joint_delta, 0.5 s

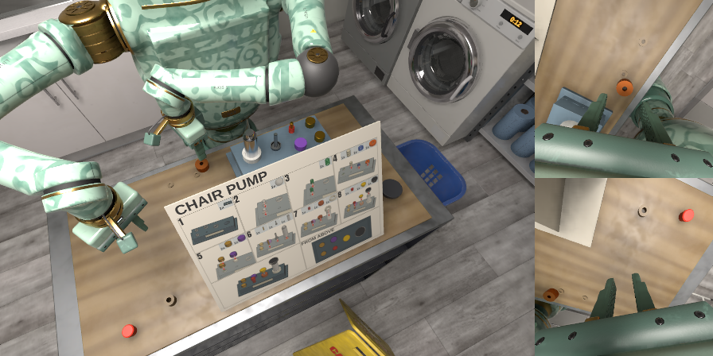R joints 106 61 -95 109 130 -110 49, 460 -310 154, 0 0 -100, 55 -83 0, 27. L joints 94 -14 -92 100 122 -109 78, 272 -138 108, 0 0 -100, -95 -31 0, 53. Torso joints 319. Base. Camera 754 -124 729, -45 17 -87, 40 92 -3

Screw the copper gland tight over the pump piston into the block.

R498500499501497502500500 L421502462486413516454500 B500500500
